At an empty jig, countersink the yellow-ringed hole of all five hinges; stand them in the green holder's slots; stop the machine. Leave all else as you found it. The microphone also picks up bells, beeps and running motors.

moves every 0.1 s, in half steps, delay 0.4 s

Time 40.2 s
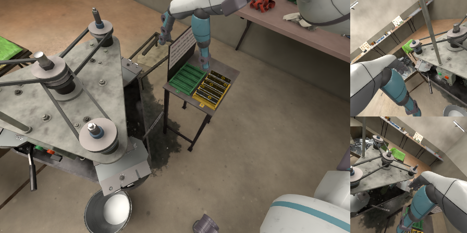C562 R513568342500600500425500566119t521486652i530630654m506630655e646539326 L381577249501600500575499434119t522514652i530370654m506370654e400582133

hold
B495501504
B483505514
B468509527
B454512537
B447514543
B447514543
B454512537
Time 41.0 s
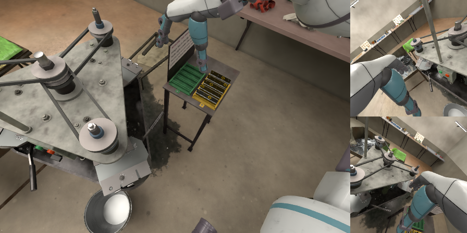C562 R510570336501600500423501564119t521486652i530630654m506630655e644539324 L382578239501600499577499436119t522514652i530370654m506370654e405582122

B468508526
B485504513
hold
hold
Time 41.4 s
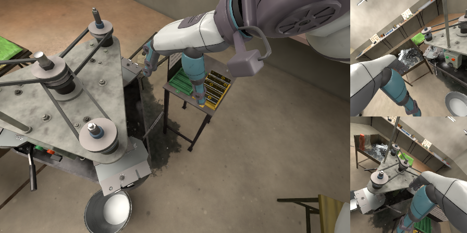C562 R505567308500600501416500554119t521486652i530630654m506630655e639539314 L389576196500600501584500446119t522514652i530370654m506370654e425582085

hold
hold
hold
hold
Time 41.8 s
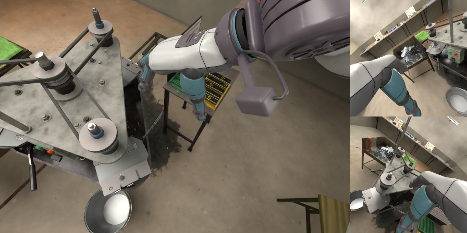C562 R504568304500600501415500552119t521486652i530630654m506630655e638539312 L391577190501600500585500448119t522514652i530370654m506370654e430582079

hold
hold
hold
hold
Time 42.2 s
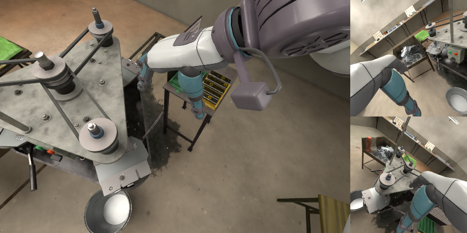C562 R504568304500600501415500552119t521486652i530630654m506630655e638539312 L391576190500600500585500448119t522514652i530370654m506370654e430582079

R500504500 L500504500e496514510
R499518501e503500492 L499518501e489552523
R496538501e506506486 L497540503e481588538
R496552501e506518486 L497556503499500499500e480606542
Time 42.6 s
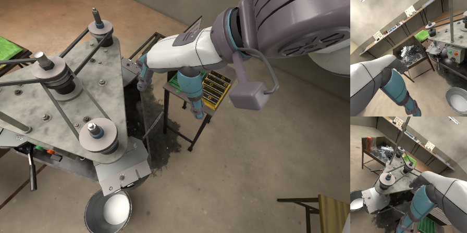C562 R504568304500600501415500552119t521486652i530630654m506630655e638539312 L391577190501600500585500448119t522514652i530370654m506370654e430582079

R497560500499500499500e504532493 L497562500e481608541
R499552501e501536496 L499554501e484594538
R500544500e501538496 L501546501e486582534
R501538499e503538494 L503538500e484578538
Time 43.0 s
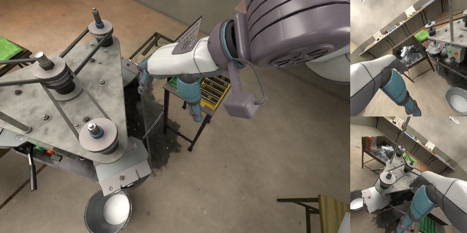C562 R504575304501600501415500552119t521486652i530630654m506630655e639541310 L390583190501600500585500448119t522514652i530370654m506370654e427597084

R503530497501500501500e504538493 L504528499e483574542
R503514497e506520492 Le486554542
R504502499e504504493 L501500499
hold
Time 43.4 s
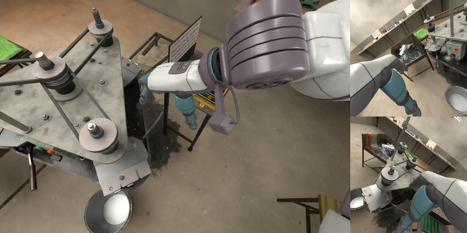C562 R504585304501600500415501552119t521486652i530630654m506630655e639548309 L390594190501600500585499448119t522514652i530370654m506370654e424615091

R501500499
hold
L499504501500500500500
R501504504t500502501i500498501m500497500 L500504506
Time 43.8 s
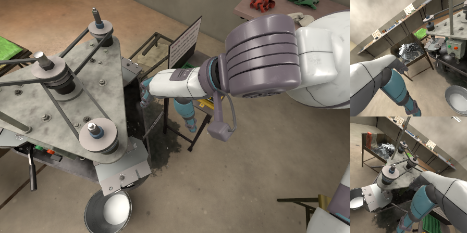C562 R504586304500600501415500552119t521486652i530630654m506630655e640551308 L391595190501600500585499448119t522514652i530370654m506370654e422622096

R513506510500504503500t500506501i500494501m500494500 L501510513504500499500e501498490
R525510520499508504500t500509501i500491501m500491500 L501524530510500496500e504494476
R534514529499512507500t500510501i500490500m500489500 L502542548517500494500e507500468
R542518537499514507500t500511500i500490500m500489500 L504554564523500492500e507524484
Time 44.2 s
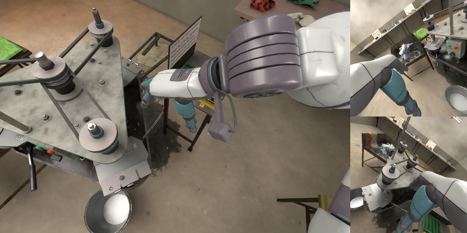C562 R504587304500600501415500552119t521487652i530629654m506630654e640551308 L391595190501600500585499448119t522514652i530370654m506370654e422622096

R552526547499518510500t500511500i500490500m500489500 L505562571524502490500e507548501
R562530554499522510500t500511500i500490500m500489500 L504562572526502489500
R560532553499522510500t500510500i500489500m500489500 L504556564523500492500
R555528547500518508500t500511500i500489500m500489500 L504548555520500492500
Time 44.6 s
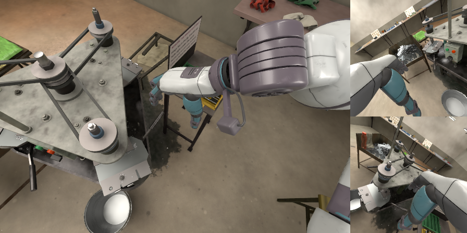C562 R510589309496600500419496559098t522499653i530617655m506617654e646562311 L391602199504599510585501448119t522514652i530370654m506370654e423623093

R548524543500516508500t500510500i500489500m500489500 L502544548518500493500
R552524544500518508500t500510500i500489500m500489500e469662520 L501546552518500493500e510556518
R560530553500522508500t500509500i500489500m500488500e479650501 L504554561521500493500e513568527
R572536561500526508500t500509500i500489500m500488500e496634484 L504560569523500492500
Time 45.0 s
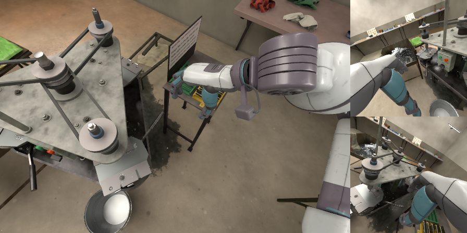C562 R522595320487599500429491569071t522512653i530603655m506604654e650595318 L392613213511596525585504448119t522514652i530370654m506370654e424633096

R580538567497528511500t500509500i500489500m500489500e496636473 L504568575527500490500
R586540570498528513500t500510500i500489500m500489500 L504570581528502489500
R589542573498530513500t500510500i500489500m500489500 L506576583528500489500
R587542574498532513500t500511500i500494500m500495500 L506576586528500489500
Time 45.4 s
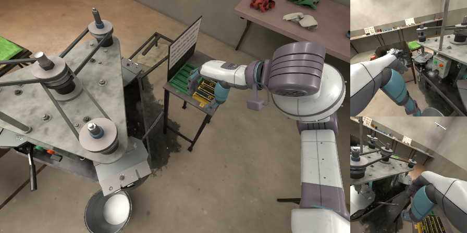C562 R533600330479598501440486579046t522523653i530590655m506589655e645628319 L393623225516591538586506449119t522514652i530370654m506370654e427646100

R587542574498532513500t500500499m500499500e503594452 L506576586531500489500
R589542573498530513500t500507498i500493498m500496499e533568445 L506574586531500489500
R589542573498530513500t500501500i500498500m500498500e560546438 L506574586531500489500
R589540573500532514500t500503501e550542440 L509570586531500489500
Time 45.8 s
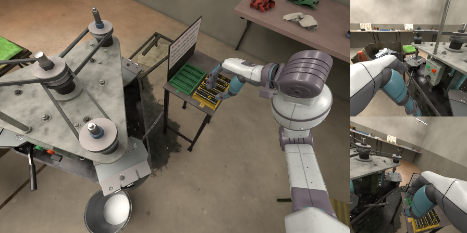C562 R550608344469595504459483590022t522535654i530577655m506577655e643655311 L394637243523581555586509450119t522514652i530370654m506370654e432661107

R589540573498532516500t500502501e523552446 L509564584531500489500
R586542573498532516500t500506499i500497499m500498499 L508558576528500489500
R586542573498530516500t500502500i500501500m500501500 L507544561521500490500
R587540571500530514500i500501500m500501500 L505528542514498494500
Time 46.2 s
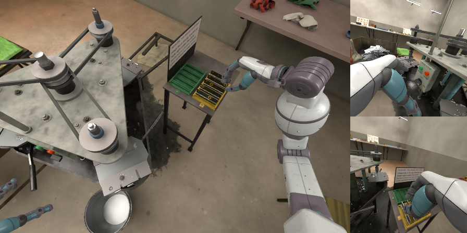C562 R567616359461591510480481596016t522538653i530574655m506575654e651667299 L396651261530565570586513451119t522514652i530370654m506370654e441676116

R587540571498532516500m500501500 L503512520509498497500
R584542571498532516500 L501506507
R579550574500534517500
R570556574500536517500
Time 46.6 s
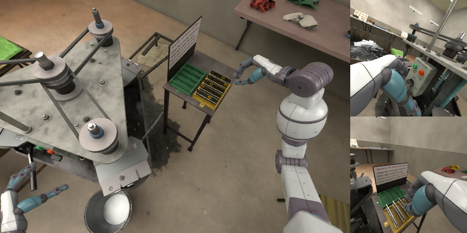C562 R583624374453587517503482598013t522541653i530574655m506575654e651678291 L397660274534552579587514453119t522514652i530370654m506370654e448686125

R552570570498536518500
R528578562498536518500
R498584549498534516500
R476580535500530514500
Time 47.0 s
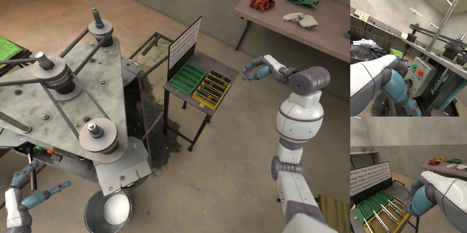C562 R599634389448581527527486595014t522540653i530575655m506575654e648686285 L397661275534550580588515454119t522514652i530370654m506370654e449687125

R472564522500522511500
R479546515500516508500
R490522507
hold
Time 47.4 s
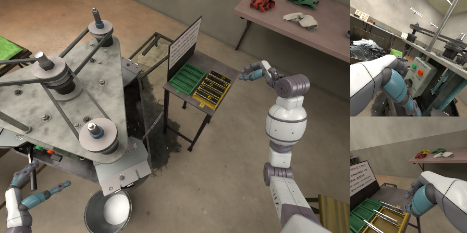C562 R600649400446575537549492587014t522540653i530575655m506575654e640695279 L397661275533550580588515454119t522514652i530370654m506370654e449687125

R500500500
hold
hold
Lt506497501i500497499m500499500
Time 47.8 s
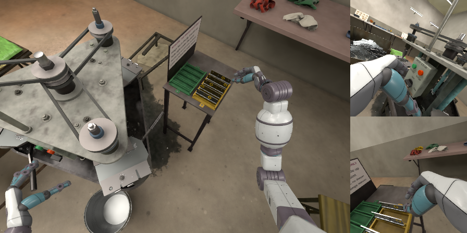C562 R597655402446573541555494583014t522540653i530575655m506575654e636699277 L397661275534550580588515454119t522514652i530370654m506370654e449687125

Lt541471502i502484493m500490499
Lt570434487i505467481m500473494
Lt567402462i507458470m500455482
Lt522391443i505471477m501459479
Lt486418452i503485485m501474483
Lt474455473i501495494m500487489
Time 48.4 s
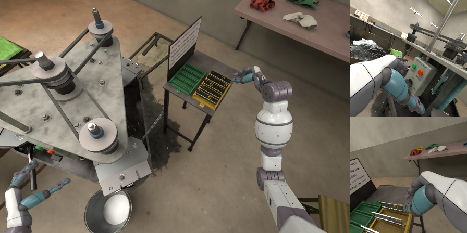C562 R597655402446573541555494583014t522540653i530575655m506575654e636699277 L397661275534550580588515454112t561489654i532355647m506359653e449687125

Lt486488495i501498498m500495496
Lt494503507i502503503m500522514
Lt490513516i503516513m500592521
Lt479520520i504524518m501630477
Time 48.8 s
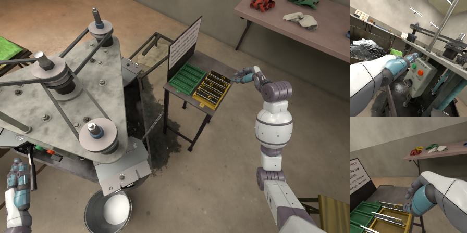C562 R597655402446573541555494583014t522540653i530575655m506575654e636699277 L397661275534550580588515454035t583378595i537329627m506317632e449687125

Lt469520516i502529518m501605435
Lt476515507m501548435
Lt486506501i499513506
Lt497504501m500501492
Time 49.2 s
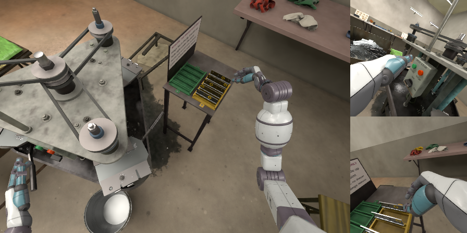C562 R597655402446573541555494583014t522540653i530575655m506575654e636699277 L397661275534550580588515454000t569388610i540342638m506403650e449687125

Lt500504501m500499493
R496506504 L499500507
R489518508 L493498521500502500500t500502500
R482528513501502499500 L493498532
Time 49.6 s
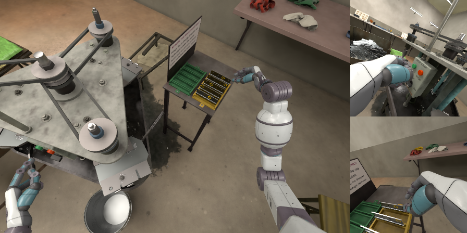C562 R597655402446573541555494583014t522540653i530575655m506575654e636699277 L397661275533550580588515454000t544401616i540363649m507451585e449687125

R477532514 L500498534
R479530513 L507502527
R480526511e496506496 L508500523
R486520508 L507500518
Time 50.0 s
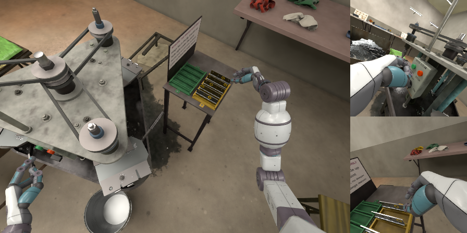C562 R595658403446573542555493583014t522540653i530575655m506575654e635700277 L396660279534550580587515453000t545404617i540364650m507450580e448685129

R493510504 L504500513
L503500509
Li501499500
L501502501
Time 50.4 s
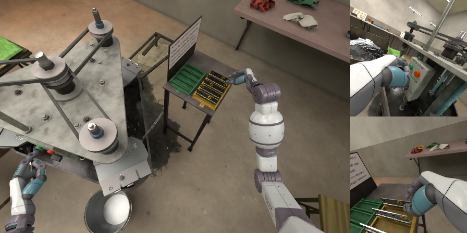C562 R591664406447573542555493583014t522540653i530575655m506575654e634701276 L398660283534550580587515453000t545404617i539364650m507450580e448686133

L499502490i502499499
L496500487i502499499
L497500491
hold
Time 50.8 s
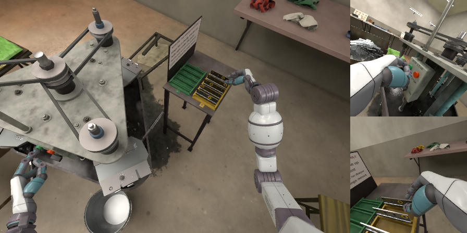C562 R591664406446573542555493583014t522540653i530575655m506575654e634701275 L398660284533550580588515454000t545404617i539365650m507450580e448686134

Li499500500
hold
hold
hold
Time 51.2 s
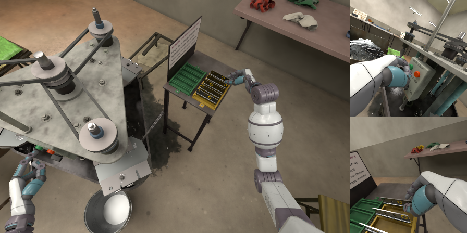C562 R591664406446573542555493583014t522540653i530575655m506575654e634701276 L397660282534550580587515453000t545404617i541364649m507450580e448686132

hold
hold
hold
hold
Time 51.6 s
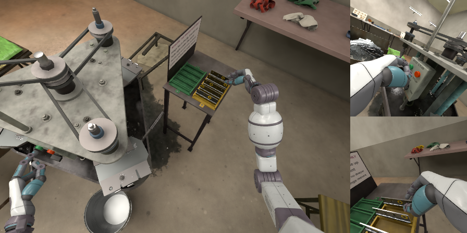C562 R591664406446573542555493583014t522540653i530575655m506575654e634701276 L397660282534550579587515453000t545404617i540364649m507450580e448686132

hold
hold
hold
hold
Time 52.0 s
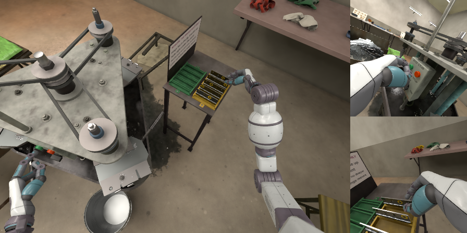C562 R591664406446573542555493583014t522540653i530575655m506575654e634701275 L397660282534550579587515453000t545404617i540364649m507450580e448686132

hold
hold
hold
Rt500504500i500496500m500497501 L497500477
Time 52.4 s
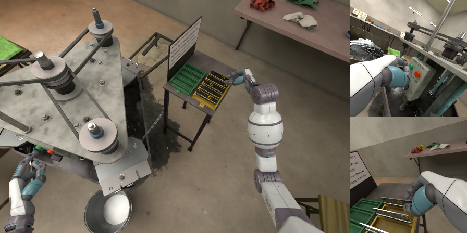C562 R591664406446573542555493583014t522540653i530575655m506575654e634701276 L397660282534550579587515453000t545404617i540364649m507450580e448686132

Rt500506500i500495500m500496501 L499500450
Rt500506500i500494500m500495500 L516500428494502503500
Rt500505500i500494500m500494500 L540500424489504506500
Rt500505500i500494500m500494500 L567498434483506508500e496492428
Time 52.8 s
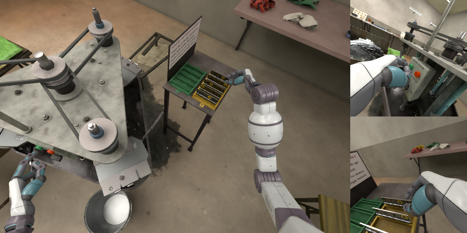C562 R591664406446573542555493583013t522541653i530575655m506575654e634701275 L397660281534550579587515453000t545404617i540364649m507450580e448686131

Rt500505500m500495500 L588502447477508508500
Rt500504498i500497498m500499499 L599500455474510511500
R500498500t501512495i500493496m500498497 L601502457474510511500
R500482500t502519492i499488494m500496496 L601502457474510511500
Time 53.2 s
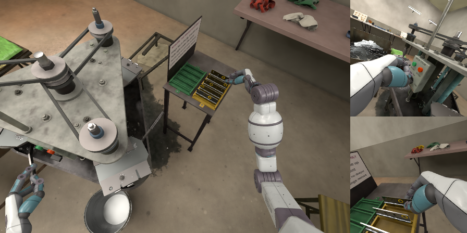C562 R591664406446573542555493583000t522547654i530568655m506568655e634701275 L404661266533556575586515451000t545404617i540364649m507450580e448687117

R500458500t502519493i499487495 L601502457473508510500
R506428497 L601500457473510510500e482476484
R510406493 L602500461472510511500e477472494
R510392487m501496499 L599502472469510511500e473468518
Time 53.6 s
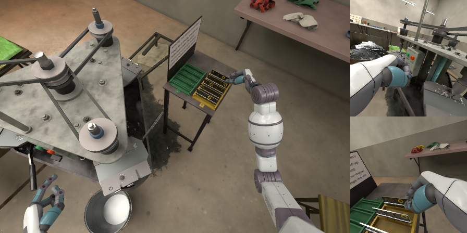C562 R591663406446573542555493583000t522549653i530567654m506567653e634701276 L424662257532571563582513444000t545404617i540364649m507450580e448685109

R504392479496496501500 L596502487466510514500
R485422456483490503500 L589502505465512515500
R464456432472486503500 L580502519465512515500
R450484418465484504500e504468533 L570504532463512514500
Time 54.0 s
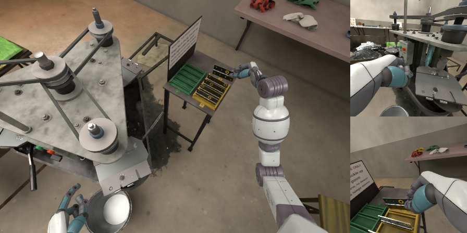C562 R593646405446573542556493583000t521550653i529567654m506567653e635693285 L444662249529584547578508438000t545404617i540364649m507450580e444680107

R445494413463482505500e534458523 L563504539463512514500
R445500413462480504500e564444516 L559502546465512515500
R447500412462480504500e578432510 L558502547467510515500e479432616
R444502415460480505500e575428510 L551502543472508514500e477418596
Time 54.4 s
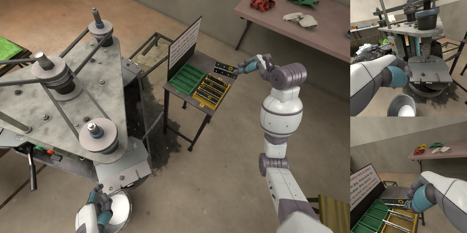C562 R587635392442577526549507587000t521550653i529566654m506567654e636685293 L460664250522595524573500432000t545404617i540364649m507450580e438674125

R438504415460480505500e568426509 L539502534476508510500e477414576
R430510420462480507500e564422510 L528502526482506507500e484434555
R423516424462482507500e544434513 L518502516489504506500e490454535
R416524432462482507500e511456520 L511500509e494476517
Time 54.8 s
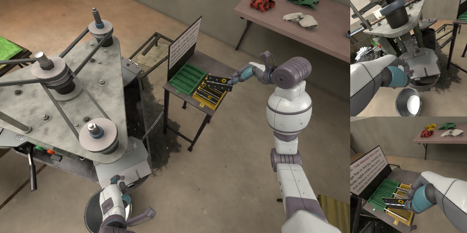C562 R575636373439579499538531587000t521550653i529566654m506567654e650673296 L471665258513599500568491428000t545404617i540364649m507450580e434661148

R410528434463482505500e489474525
R406532439465484507500e483480525
R406534441466484505500e479480527
R406536444467484507500e474480528
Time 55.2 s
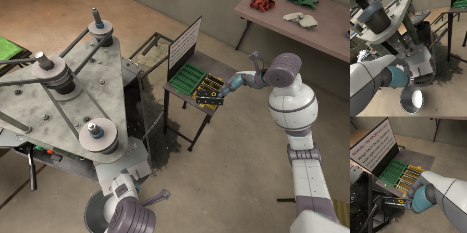C562 R560639356438573472527553580000t521550653i529566654m506567654e658660299 L476665262508599490567487427000t545404617i540364649m507450580e432650156

R404534443467484507500e476476530 L500500500
R403536441465486507500 L500502500499500499500
R404536443465486507500
R404538446465484507500 L500500500500500500500
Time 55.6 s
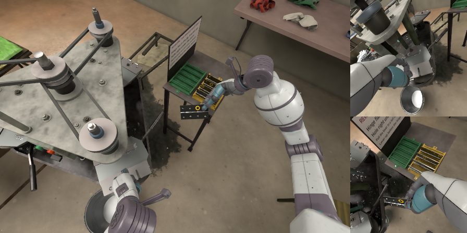C562 R541645343441563449517571568000t521550653i529567654m506567654e654655305 L475665262509599490567487426000t545404617i540364649m507450580e431650156

R406542450465484507500e456478532
R411544456463484508500e447494529
R417546464463484508500e443498528
R424550471463486508500e433526521 L500500500
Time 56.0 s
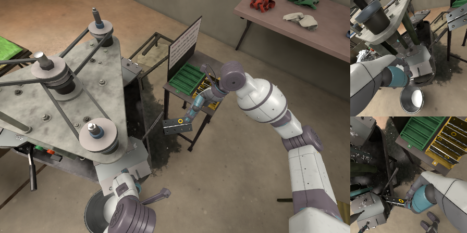C562 R523652330446547430508586551000t521550653i529567654m506567654e648647312 L475665262509599490566486427000t545404617i540364649m507450580e431651156

R428550478462486507500e422550512
R432554480462484507500e412572502
R436550484465484507500
R444548485467486507500
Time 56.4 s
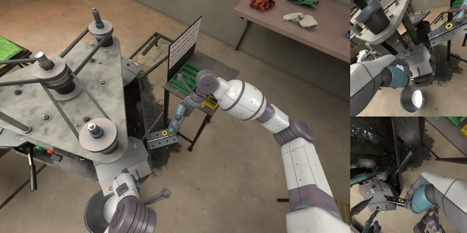C562 R507660322454525415500596529000t522549653i529567654m506567654e636647318 L475665262509599490566487427000t545404617i540364649m507450580e432650156

R451540487472488505500
R463530488479490504500
R475520491486494503500
R487508496493498501500
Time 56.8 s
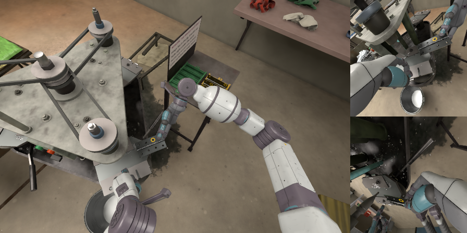C562 R495670318463501407494600503000t522549653i529567654m506567654e618661317 L475665262509599490566487427000t545404617i540364649m507450580e432650156

Rm500497499
R500500500500500500500
hold
R500500500
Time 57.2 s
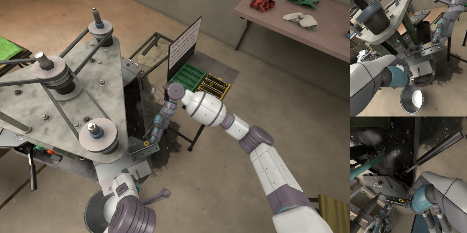C562 R489674316468489406493599491000t522549653i529567654m506567654e609668315 L475665262509599490566487427000t545404617i540364649m507450580e432650156

hold
hold
hold
hold
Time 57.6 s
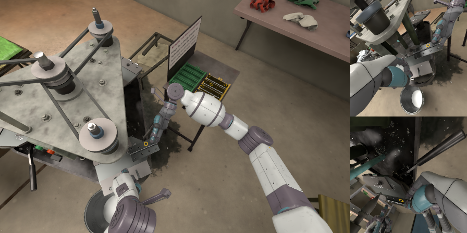C562 R489674316468489406493599491000t521549653i529567654m506567654e609668315 L475665262509599490566487427000t545404617i540364649m507450580e432650156

hold
hold
hold
hold
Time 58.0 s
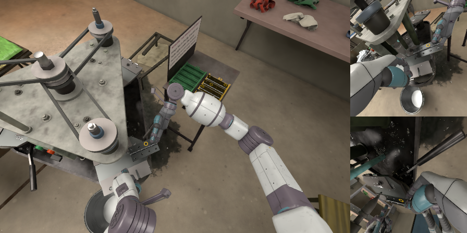C562 R489674316468489406493599491000t521549653i529567654m506567654e609668315 L475665262509599490566487427000t545404617i540364649m507450580e432650156

hold
hold
hold
hold
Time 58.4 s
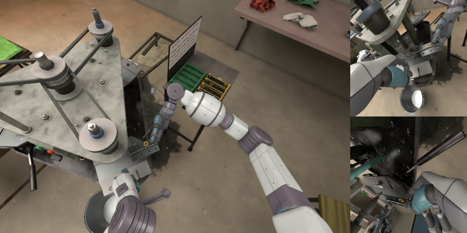C562 R489674316468489406493599491000t521549653i529567654m506567654e609668315 L475665262509599490566487427000t545404617i540364649m507450580e432650156

hold
hold
hold
R496506496504498496500 L511504509503502503500e494484503
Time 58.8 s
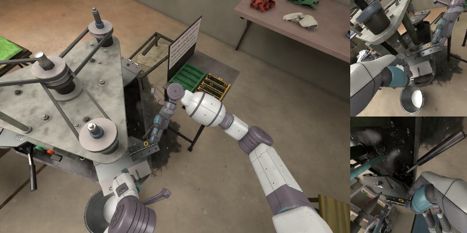C562 R489674316468489406493599491000t521549653i529567654m506567654e609668315 L475665262509599490566487427000t545404617i540364649m507450580e432650156

R493512493509496492500 L525510520507506504500e491470508
R492514489511496492500 L544516533511510509500e498480521
R492516489510498493500 L558522544515512510500e512504533
R493520493 L572528553520516511500e524522541
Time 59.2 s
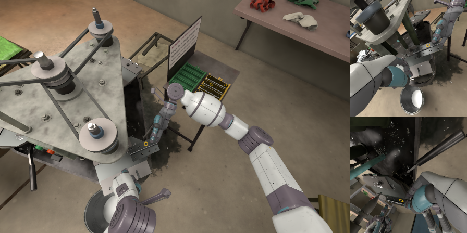C562 R489674316468491406494600492000t521549653i529567654m506567654e609668315 L476665262508599490566487426000t545404617i540364649m507450580e431649156

R496522499503500497500 L576530557521516513500e527522544
R499524499 L576532554523516514500e528522545
R500520500 L572528553520516514500e528520543
R500516500 L559524543517514511500e525518534
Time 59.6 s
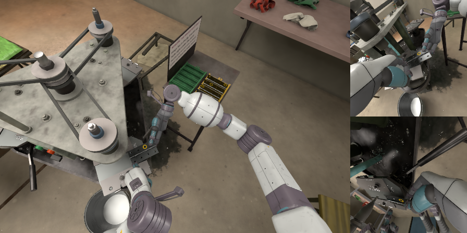C562 R487678314470498405499600499000t521549653i529567654m506567654e607667316 L486670271501600500560499420000t545404617i540364649m507450580e433648163

L545518534514510509500e520512526
R499502499500498500500 L531514523510506504500
R499500499500494500500 L520508514506504503500
Rt503518493i500487494m500497499 L510504507504504501500
